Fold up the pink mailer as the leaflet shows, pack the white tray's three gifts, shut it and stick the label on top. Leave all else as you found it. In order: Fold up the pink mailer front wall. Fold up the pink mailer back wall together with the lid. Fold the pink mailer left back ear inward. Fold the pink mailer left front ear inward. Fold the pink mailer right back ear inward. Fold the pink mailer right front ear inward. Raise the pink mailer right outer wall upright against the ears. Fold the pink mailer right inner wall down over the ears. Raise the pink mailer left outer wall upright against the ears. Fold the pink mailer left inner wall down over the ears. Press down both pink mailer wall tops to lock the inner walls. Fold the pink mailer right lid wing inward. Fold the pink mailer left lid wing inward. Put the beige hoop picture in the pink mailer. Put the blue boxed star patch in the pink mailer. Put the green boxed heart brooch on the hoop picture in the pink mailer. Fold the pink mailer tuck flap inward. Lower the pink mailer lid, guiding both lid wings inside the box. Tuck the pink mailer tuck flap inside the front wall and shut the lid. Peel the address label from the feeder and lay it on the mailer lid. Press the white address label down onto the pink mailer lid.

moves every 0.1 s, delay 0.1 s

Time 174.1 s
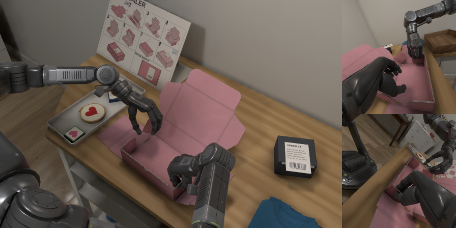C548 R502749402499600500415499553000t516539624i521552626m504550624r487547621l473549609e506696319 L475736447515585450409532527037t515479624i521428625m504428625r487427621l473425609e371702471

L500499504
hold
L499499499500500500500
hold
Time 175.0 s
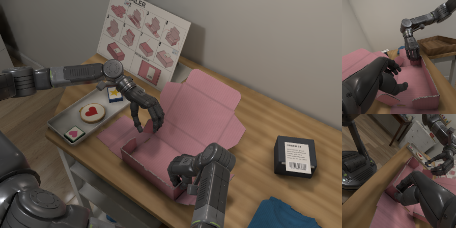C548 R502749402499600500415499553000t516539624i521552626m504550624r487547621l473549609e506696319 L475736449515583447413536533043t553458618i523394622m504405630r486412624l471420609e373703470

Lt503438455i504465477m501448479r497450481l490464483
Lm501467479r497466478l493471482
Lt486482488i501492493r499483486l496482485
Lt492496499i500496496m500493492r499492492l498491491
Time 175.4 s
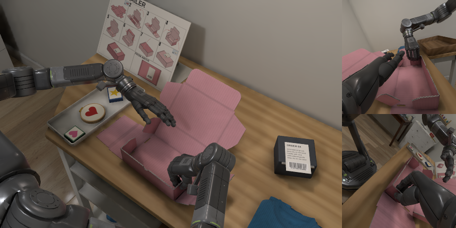C548 R502749402499600500415499553000t516539624i521552626m504550624r487547621l473549609e506696319 L475736449515583447413536533029t559397575i527358599m504349605r483359601l461381590e373703470

L499500500t497499500m500497496
L498507500i500499498
L498516499i500498497m500499499
L497525498499500501500
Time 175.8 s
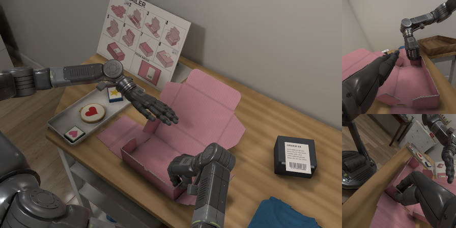C548 R502749402499600500415499553000t516539624i521552626m504550624r487547621l473549609e506696319 L475739449515583447413536533029t556396575i527358599m504346601r482356598l460377585e373704470

L496531498
Rt499529485 L496529499
L497522499
L499516499i500498497
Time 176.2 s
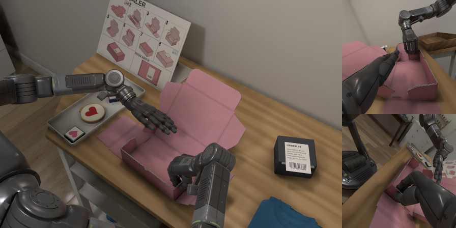C548 R502749402499600500415499553000t516539624i521552626m504550624r487547621l473549609e506696319 L474749448514583446412536532029t556396575i526359600m504346602r482356598l460377585e374709466

L499515499
L497510496
L493504491
L490502487e487503504
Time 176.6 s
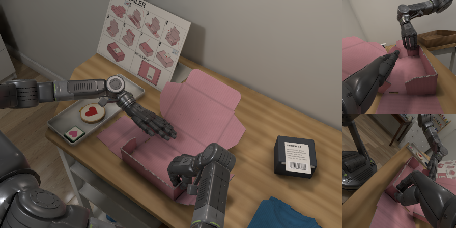C548 R502749402499600500415499553000t515539623i521552626m504550624r487547621l473549609e506696319 L474754447514583446413536532029t556396575i526359600m504346602r482356598l460377585e373711464

L488503486499500501500
L489504486
L489505487
L489506487
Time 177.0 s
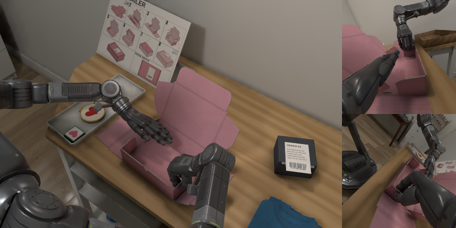C548 R502749402499600500415499553000t515539623i521552626m504550624r487547621l473549609e506696319 L470755442515583447413536532029t556396575i526359600m504346602r482356598l460377585e368712465

L489507488
L490508489
L492508491
L495506495500500500500
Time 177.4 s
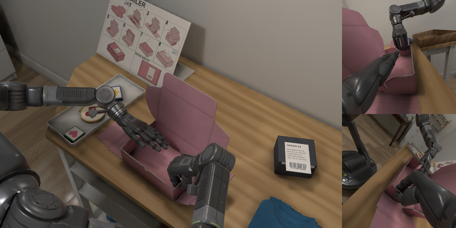C548 R502749402499600500415499553000t515539623i521552626m504550624r487547621l473549609e506696319 L466758437515583447413536532029t556396575i526359600m504346602r482356598l460377585e364714465

L498505498501500499500l501499500
L500506500503500497500
L501506501504500496500
L501507502504500496500l500499499
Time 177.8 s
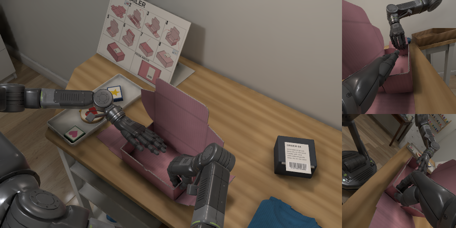C548 R502749402499600500415499553000t515539623i521552626m504550624r487547621l473549609e506696319 L466759437518585451414538534029t556396575i526359600m504346602r482356598l461377585e362715464

L501507503504500496500l500500499
L501507502504500496500l499500500
L500508502504500496500l499500499
L501508502504500496500l499501500
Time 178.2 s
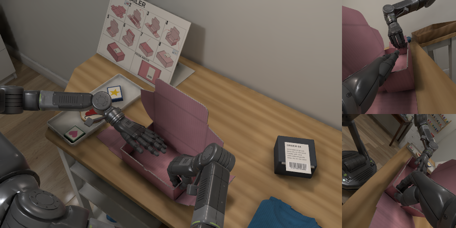C548 R502749402499600500415499553000t515539623i521552626m504550624r487547621l473549609e506696319 L467761438524587457417541537029t556396575i526359600m504346602r482356598l460376584e361716463

L501508503504500496500
L501509503504500496500t499499500l500500499
L500510503504500496500l500499498
L499511501503500497500t499500500l500498497
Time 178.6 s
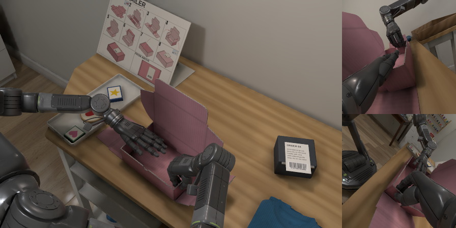C548 R502750403499600500415499553000t515539623i521552626m504550624r487547621l473549609e506697319 L468762439531588464420544540028t555396574i526359600m504346602r482356598l460379588e360717462

Rt499529486i497477488m501493496 L499511500502500498500t501500500e499502497
L498511499501500499500t501500500l500498496
Lt502501500l500498495
Ll499497494
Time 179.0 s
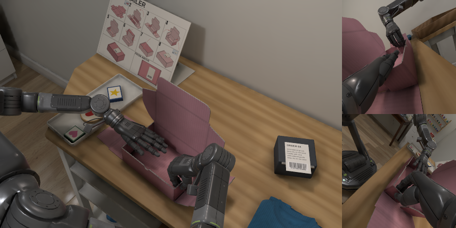C548 R502750402499600500415499553000t515538624i521551626m504549624r487547621l473549609e506696319 L469763440532589467420544541028t556396574i526359600m504346602r482356598l461379588e360717463

Lt501500500l499497494
Lt499500501l499496494
Rt499517493i498487495m500496498r501498499 Ll500499498
Rt500502500i500499500m500499500r500499500
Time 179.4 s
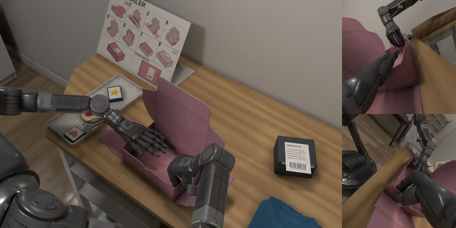C548 R502750403499600500415499553000t515538624i521551626m504549624r487546621l473549609e506696319 L469763440532589467420544541028t556396574i526359600m504346602r482356598l460375580e360716463

Rt500499500i500501500m500501500r500501500l500501500 Ll500501502
Rt500499500i501501500m500502500r500502500l500502500
Rt500498500i501503500m500502500r500503500l500503500 Ll500501502
Rt500498500i500503500m500503500r500503500l500504500 Ll500501502
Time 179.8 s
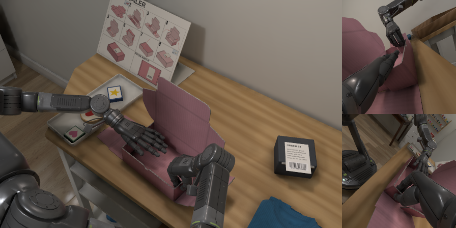C548 R502750402500600500415500553001t515536624i521552626m504551624r487548621l473550609e506697319 L469763440532589467420544541028t555396575i526359600m504346602r482356598l460376582e360716463

Rt500493500i500512499m500510501r500508500l500509500
Rt500488499i501520497m500514500r500519501l499518500 Ll500501501
Rt500484500i500523496m500517500r500522501l500520500 Ll500501501
Rt500483500i500519499m500518500r500521500l500517501
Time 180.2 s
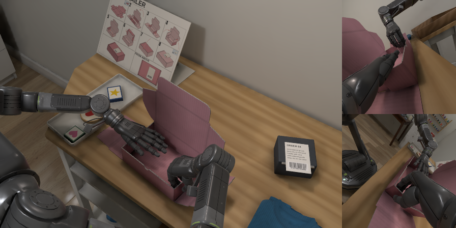C548 R502750402500600500415500553023t515527624i522566624m504563625r487562622l472564610e506697319 L469763440532589467420544541028t555396575i526359600m504346602r482356598l460377584e360716463

Rt500490501i499509502m500513501r500513499l500513500 Ll500500501
Rt500496500l500508499 Ll500498499
Ll500499500
Rm500501500 Lt501500500l500501502
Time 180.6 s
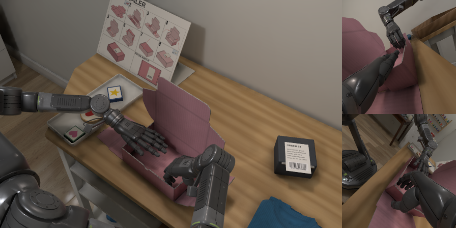C548 R502750402500600500415500553049t515515624i521579626m504578625r487579621l472581609e506697319 L469763440532589467420544541028t555396575i526359600m504346602r482356598l460375583e360716463

Rl500501500 Ll500501501
Ll500501501
R500494501 Ll500501501
R500481501 Lt501501500
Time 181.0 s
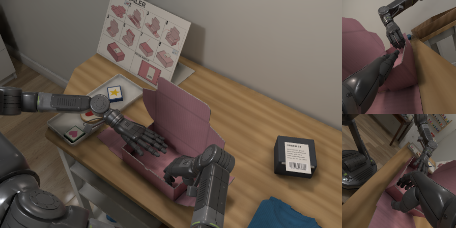C548 R502750402500600500415500553049t515515624i521579626m504579625r487579621l472582609e506696319 L469763440532589467420544541028t556396574i526359600m504346602r482356598l460379587e360716463

R502467500500501500500
R505456498500502501500 Lt501501500
R514460491501506502500 Lt500501500l500498497
R530475483502511503500e503483478 Lt502501500
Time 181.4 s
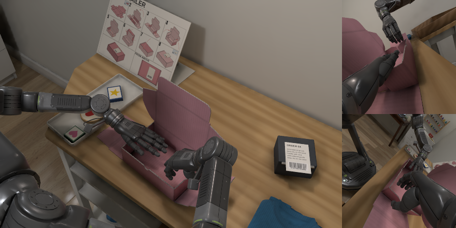C548 R505735401499600501417499556049t515515624i521579626m504579625r487579621l472582609e508691316 L469763440532589467420544541028t554396574i526359600m504346602r482356598l460379588e360716463

R543492475503515504500 Lt504502500l500498496
R549499472504517504500 Lt505502501l500498496
R549500471505518505500 Lt505502501l499497495
R547501472506518505500 Lt504502501l499497494
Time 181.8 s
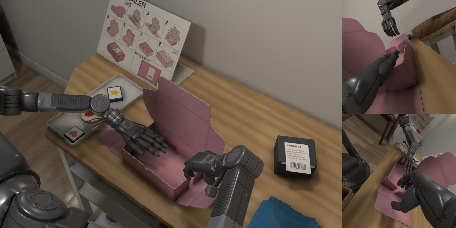C548 R521733392494600506430492570049t515515624i521579626m504579625r487579621l472582609e507687306 L469763440532589467420544542029t557397574i526359600m504346602r482356598l461379588e360717463

R542504475508517507500 Lt502501500l499496493
R532508480513515509500 Lt500499500l499496492
R522514485518513511500 Ll499496492
R518519487519512511500 Lt499499500l499496492
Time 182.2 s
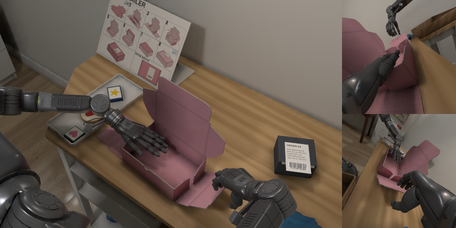C548 R536735383486596523449473582049t515515624i521579626m504579625r487579621l472582609e504689300 L469763440532589467420544542030t558397574i526359600m504346602r482356598l460375582e360717463

R513523490515509509500 Lt497499500l499498495
R506526496508505505500
R500523500503502501500e498509505 Lt499500501l500501500
R499512502 Lt498499500l500501502
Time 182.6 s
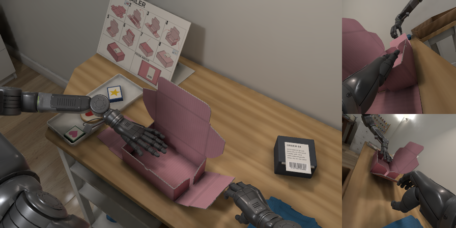C548 R540745380479588542462453580049t515515624i521579626m504579625r487579621l472582609e502695301 L468763440532589467420544541028t556396574i526359600m504346602r482356598l459373576e360717463

Lt499500500l500501503
Lt499500500l500501503
R499500502 Ll501501503
Lt501501501l501501503
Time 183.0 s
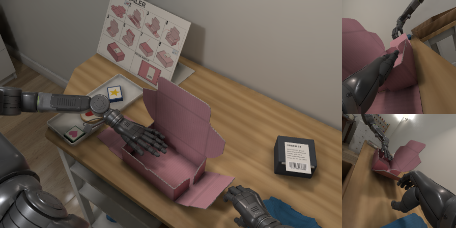C548 R540746380480589542462454580049t515515624i521579626m504579625r487579621l472582609e502695301 L469763440532589467420544541028t554395574i526359600m504346602r482356598l459374580e360717463

R496498506499500500500 Lt500500501l501501503
R493496510498500499500 Ll500501502
R490493515498498497500 Lt501501501l500501502
R488489517498496496500 Ll500502503
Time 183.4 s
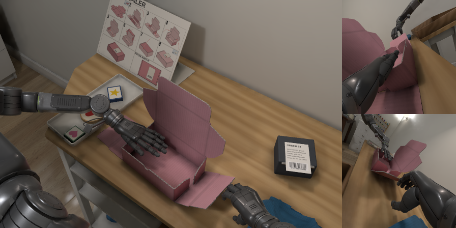C548 R538745383481589540461455580049t515515624i521579626m504579625r487579621l472582609e502695300 L468763440532589467420544541028t555396574i526359600m504346602r482356598l460375582e360717463

R487486519499495496500 Ll500503504
R486487521499495496500 Ll500502502
R486488521499494496500
R487484519500494496500m500501500 Lt502500500l500501501
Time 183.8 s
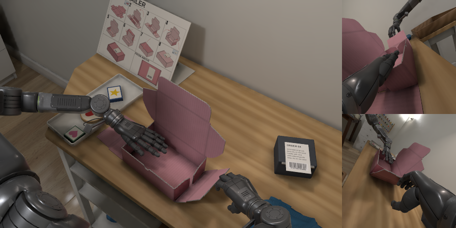C548 R534740389483591538454458578049t515515624i521579626m504578625r487579621l472582609e503693301 L469763440532589467420544541029t555396575i526359600m504346602r482356598l460378586e360717463

R488485517500494494500
R488487516499494493500m500502500
R489488516498493492500
R488490516497492491500 Ll500500499
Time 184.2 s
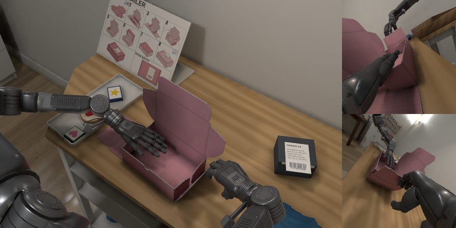C548 R529735396488592536444463574049t515515624i521579626m504579625r487579621l472582609e505692304 L469763440532589467420544541029t556396575i526359600m504346602r482356598l460378587e360717463

R487491515497492490500 Ll500499499
R486492515497493489500
R484493516497495488500e504493504
R482494518498496488500e504493504
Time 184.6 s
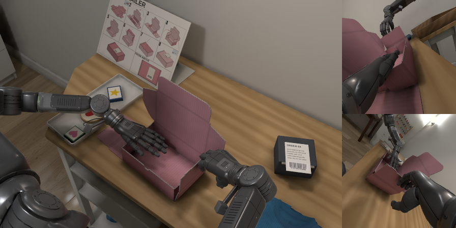C548 R523731402500595531431478568050t515515624i521579626m504580625r487579621l472582609e506690306 L469763440532589467420544541029t556396574i526359600m504346602r482356598l460377585e360716463

R481496518497498488500 Lt500500499l500500499
R481499518497499489500m500500501
R481502518496500491500
R481507517495501493500m500501500 Lt499500500l501501501
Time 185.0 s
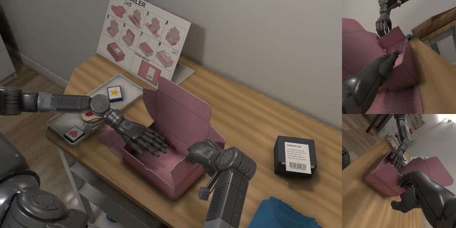C548 R516731409514595527427491568049t515515624i521579626m504578626r487579621l472582609e507689309 L469763440532589467420544541028t554396573i526359600m504346602r482356598l460377585e360716463

R482511516495502495500 Lt502501501
R484514515496502497500 Lt503501501l500500501
R488519512 Ll500500501
R491522510499500499500i501504500
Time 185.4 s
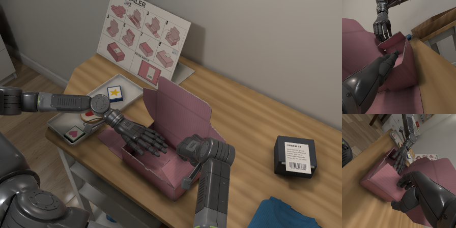C548 R511735414519596522428499570048t515515624i520575625m504580625r487579621l472582609e507692314 L469763440532589467420544542029t556396574i526359600m504346602r482356598l461378586e360716463

R495525507497498497500i501506500m500499500 Ll500499499
R496525505494496494500
R498522503493496493500i501506500
R499518502494497493500 Ll499499499
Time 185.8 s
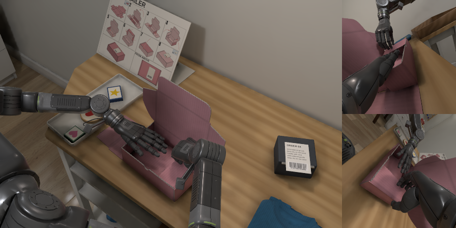C548 R509745416525595517426507567050t515515624i521580625m504579625r487579621l472582609e507695319 L468763440532589467420544541029t557396574i526359600m504346602r482356598l461377585e360716463

R500515501495497494500
R500514500495497494500 Ll499500500
R500511500496498495500i500499501 Ll500502502
R500508501497498496500i500498501
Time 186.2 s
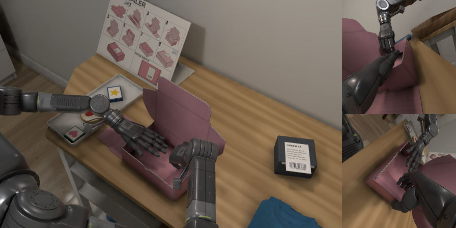C548 R509751416532594512424517563051t515515624i521583625m504579625r487579621l472582609e506696322 L468763440532589467420544541029t557396574i526359600m504346602r482356598l460377585e360716463

R500504501498499498500i500497500 Lt499500500
R501502501 Ll500499498
Ri500498500 Lt499500500
Ri500498500
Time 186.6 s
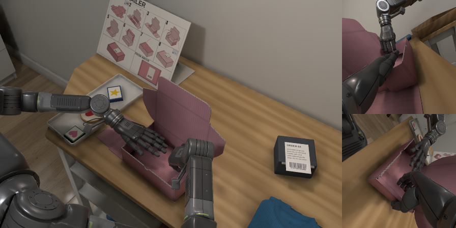C548 R509752416533594511424520562050t515515624i521581625m504579625r487579621l472582609e506696323 L469763440532589467420544541029t555396574i526359600m504346602r482356598l460377585e360716463

Lt499500500l500501500
R501500500t500503500i500499500m500497500r500497500l500497500 Lt499500500l500501500
R502503499500499499500t500505500i499500500m500495500r500495500l500494500 Lt499500500
R504507497499498499500m500495500
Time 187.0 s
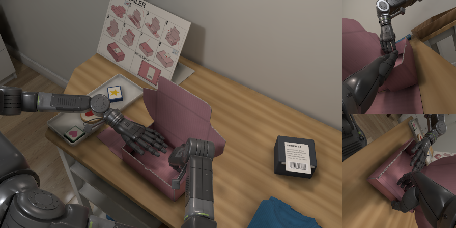C548 R509752416533594511424520562047t515516624i521581625m504577625r487577621l472579609e506696322 L469763440532589467420544541028t553395574i526359600m504346602r482356598l460378584e360716463

R504508497t500504500m500499500r500495500l500494500 Ll500500501
R504507497t500504500m500501500r500496500l500494500 Lt502501501l500499500
R503506497501500501500i501500500r500496500l500495500 Ll501500501
R504506497501499502500t500504500r500496500l500495500 Lt502501501
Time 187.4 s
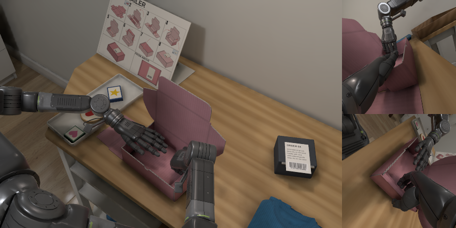C548 R511755414533594512423519561042t515522624i521581625m504577625r487571621l472571609e506697322 L469763440532589467420544541028t554396574i526358600m504346602r482356598l460377585e360716463

R504505497502499503500t500504500r500496500l500495500
R503503498503498505500r500496500l501495500 Lt501500500l500501501
R503502497504498506500t500504500r500501500l501495500 Li501497497l500501501
R503502498504498506500l500495500 Lt501500500l500501502
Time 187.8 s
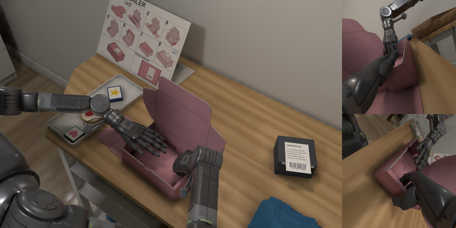C548 R511757414527595516421512559038t515525624i521581625m504577625r487569621l473565609e505698320 L469763440532589467420544541029t554396574i526358599m504346602r482356598l461378586e360716463

R503501498504498505500t500504500l500495500 Lt502501500
R503500498504498505500t500504500l500495500 Li500499498l499500500
R502500499504498505500l500495500 Lt502501501i500500499l499499499
R502500499503499504500t500503500r501500500l501500500 Li500501500l499498498
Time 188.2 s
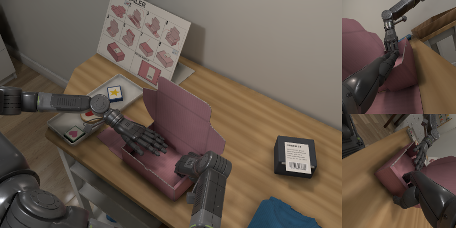C548 R512757413519596522418503557034t515530624i521581625m504577625r487570621l472560610e505699318 L469763440532589467420544541030t556396574i527356596m504346602r482356598l460378586e360716463

R501500500502499503500t500503500l501500500e501498499
R502500500501499502500t500503500
Rt500503500 Lt499500500l500502502
R501500500500500501500t500503500
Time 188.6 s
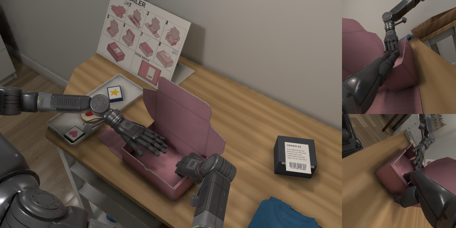C548 R512757413516596524417499556030t516534624i521581625m504577625r488571621l472562610e505699318 L469763440532589467420544541030t556396574i527357596m504346602r482356598l460378586e360716463

Rt500503500 Ll500501501
Rt500499500r500502500l500502500 Ll500498498
Rt501514495i499491499m500495499l500513499 Lt499500500
Rt503529487i499483498m500491498r499500500 Ll500498498
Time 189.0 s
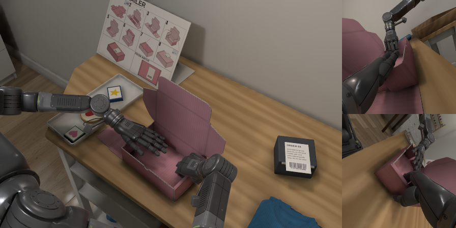C548 R512757413515596524417499556027t516536624i521580625m504576625r488572621l472566610e505699318 L469763440532589467420544541030t555396574i527357596m504346602r482356598l460376585e360716463

Rt505538479i499477495m500487496r500496499 Lt499499500l500499498
Rt504530484i500485497m500493498 Lt501500500
R495498503t504523486i500490497m500496499r500499500l500500501 Ll500500499
Ri500489497r500504501l500499500 Lt501501500l500500499
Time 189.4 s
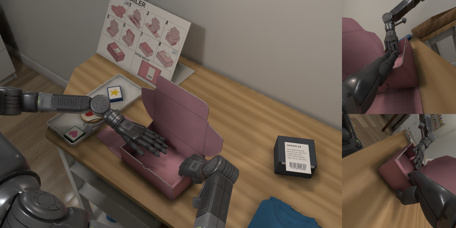C548 R514757412516596524418499557004t516548620i521568624m504567623r488569621l472575609e505698318 L469763440532589467420544542029t555396574i527357596m504346602r482356598l460377586e360716463

Rt504525485i500485495m500493498r500496500l500497500 Ll500499498
Rt504526485r500495499l500498500 Lt501500500l500498497
Rl500497500
Ri499485496m501493498r500496499 Ll499498496
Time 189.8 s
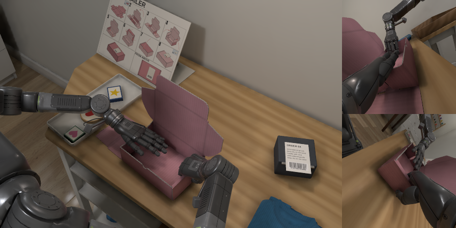C548 R514757412516596524418499557003t516548620i521567624m504566623r488566620l472571609e505698318 L469763440532589467420544542030t557396573i527357596m504346602r482356598l461378587e360716463

Rt504527484l500498500 Lt499500500l499498496
Rl500498500 Lt500501501l499498495
Rl500498500 Lt499501501l499497494
Ri500485495m500493497r500499500l500498500 Ll499497493
